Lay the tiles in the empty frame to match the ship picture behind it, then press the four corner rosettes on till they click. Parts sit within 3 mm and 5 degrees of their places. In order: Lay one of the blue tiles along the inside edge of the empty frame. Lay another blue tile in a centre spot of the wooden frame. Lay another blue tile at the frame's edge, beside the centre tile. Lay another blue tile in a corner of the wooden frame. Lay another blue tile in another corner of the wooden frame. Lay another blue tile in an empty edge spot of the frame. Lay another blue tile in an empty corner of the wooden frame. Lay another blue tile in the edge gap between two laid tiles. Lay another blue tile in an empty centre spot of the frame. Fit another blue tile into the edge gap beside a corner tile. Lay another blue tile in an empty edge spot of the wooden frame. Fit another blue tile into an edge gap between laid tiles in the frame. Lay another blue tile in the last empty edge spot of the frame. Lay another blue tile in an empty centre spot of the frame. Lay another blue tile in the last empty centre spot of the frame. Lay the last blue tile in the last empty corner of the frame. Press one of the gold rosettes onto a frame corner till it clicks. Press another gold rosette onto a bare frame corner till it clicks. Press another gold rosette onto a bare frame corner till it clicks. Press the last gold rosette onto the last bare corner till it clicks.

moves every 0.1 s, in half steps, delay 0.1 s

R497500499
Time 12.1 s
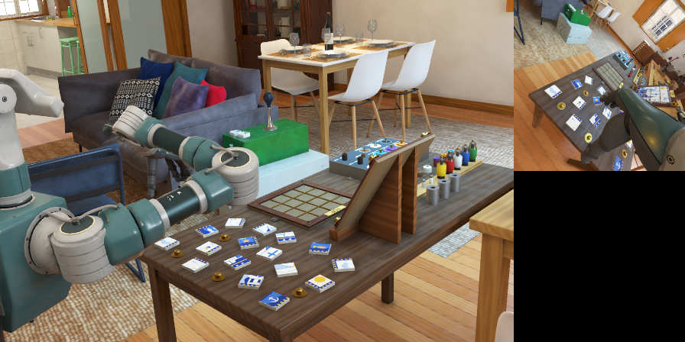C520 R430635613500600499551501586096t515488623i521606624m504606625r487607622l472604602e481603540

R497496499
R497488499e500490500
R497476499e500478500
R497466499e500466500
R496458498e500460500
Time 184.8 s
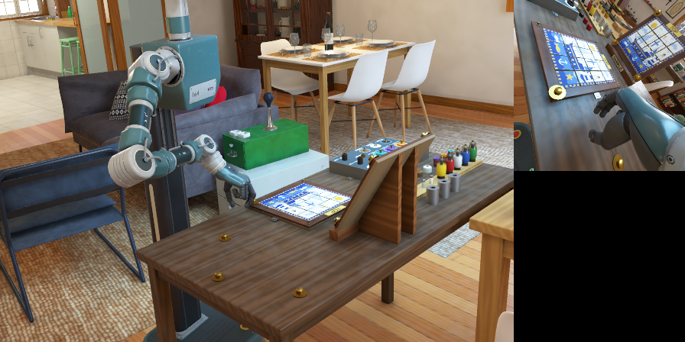C520 R469685690499600500600501490032t515523624i524570625m506570625r490541565l479539559e401618624

R454504382
R457510394
R469520422
R479526451
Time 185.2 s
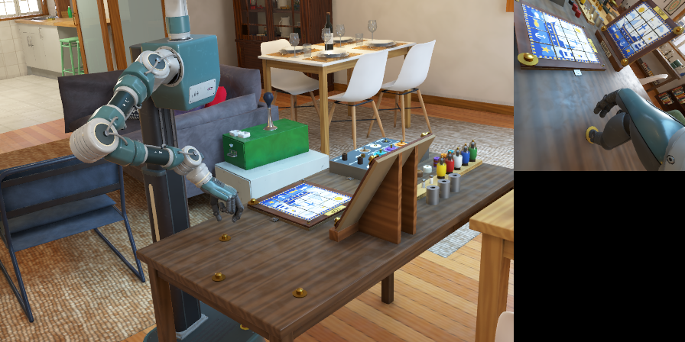C520 R461687670499600500600501490032t515523624i524570625m506570625r490541566l479539559e387602620

R491520480
hold
hold
hold
hold
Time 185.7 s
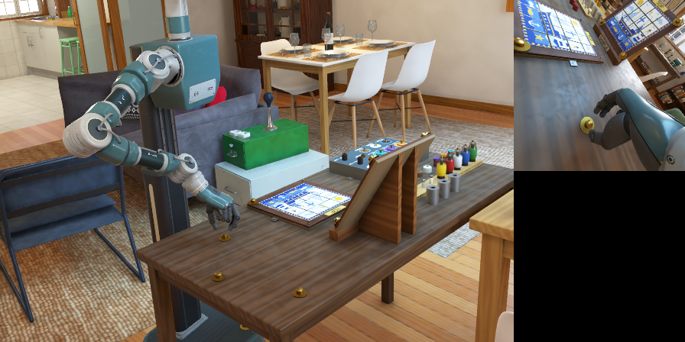C520 R460690666499600500599501490031t515523624i524570625m506570625r490541566l479539559e383598620

hold
R501500504
hold
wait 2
R502522503t500506500i500494500m500494500
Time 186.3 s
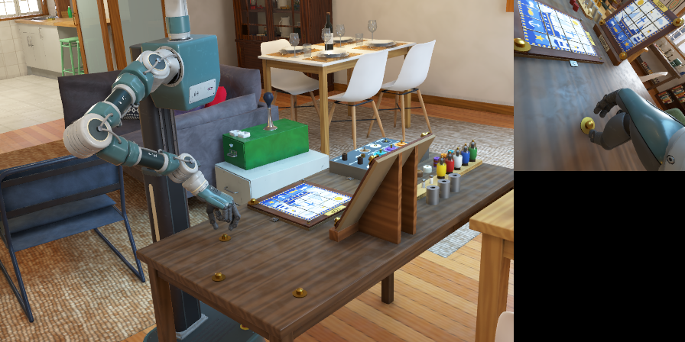C520 R460690666499600500599501490031t515523624i524570625m506570625r490541566l479539559e384598620

R502544503t500511500i500489500m500489500
R502544503t500512500i500489500m500488500
R501526502t500504499i500498499m500498499
R498512501t500499500i500498500m500498500
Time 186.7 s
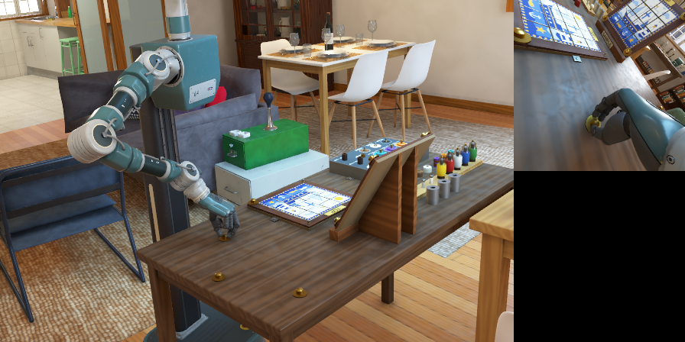C520 R460697666499600500600501490012t515533625i524559626m506560626r490541566l479539559e385602621

R498506501t501504499i500498500m500497499
Rt501509498i499494499m500494499r500500498l500500498
Rt501516495i499493498m499493497r500500497
Rl501500497
Ri499494498m499493497r500500497
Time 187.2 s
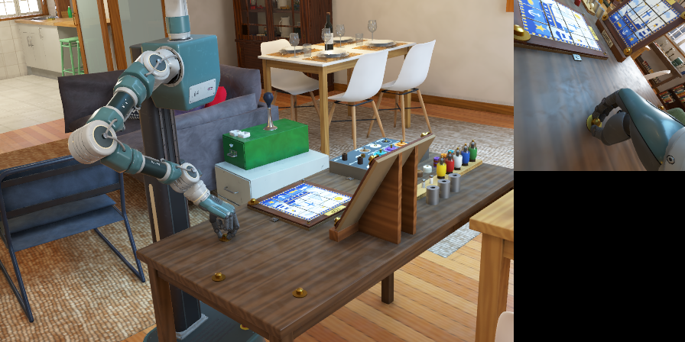C520 R460698666500600500599501490011t515533624i524558625m506559625r490541564l479539558e386603621

Rr500500497l501501497
R499492503i498493498
R499474503r500500497l500500498
R508452516l500500498
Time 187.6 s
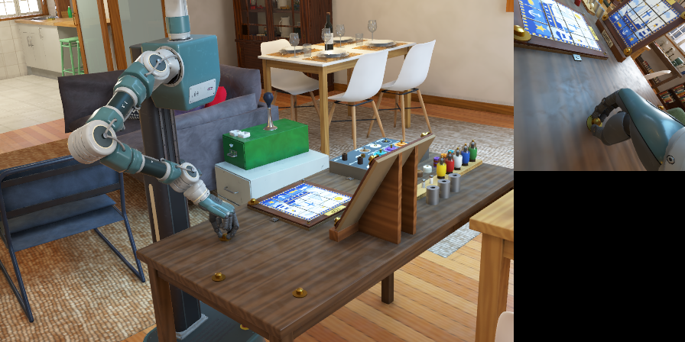C520 R460696666499600500600501490010t515534624i524558625m506559625r490541560l479540554e385602621

R526438538500498500500t501511497i499494498m500494498r500501497l500500498e518492490
R545444571500494500500t501509497i499495498m501495498l500501498e550524493
R564464595498490501500r499501498e585558501
R572486611500488500500t500509497m500495498r499501498l500501499e607582515
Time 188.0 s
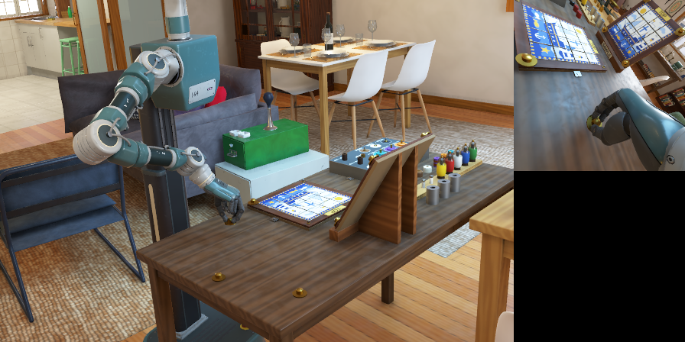C520 R466686675499600500600501492010t515533624i524558625m506559625r491541558l479540552e389603619

R575496616500488500500t500510497l500501499e617590530
R573500615500488500500e619584540
R573500615500490500500e618576553
R574500614499490498500e617566563
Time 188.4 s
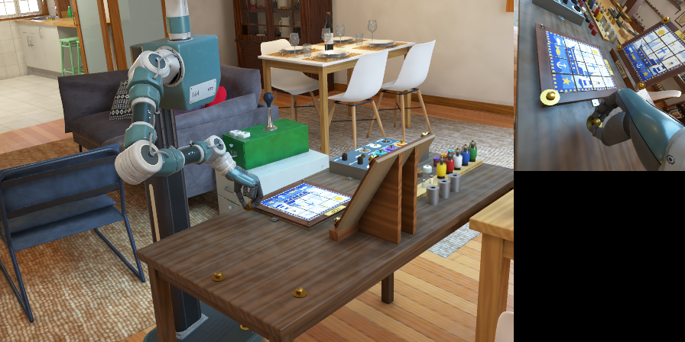C520 R481685698499600500600501501011t514533624i523558625m506559625r490542556l478541551e412620625

R574500614500490500500e614558573
R574498614500488500500e609548579
R574498614500488500500t501512497i499495498m500494498r500501500e602538583
R573500615500488500500t502514496i499494498m500494497e596528589
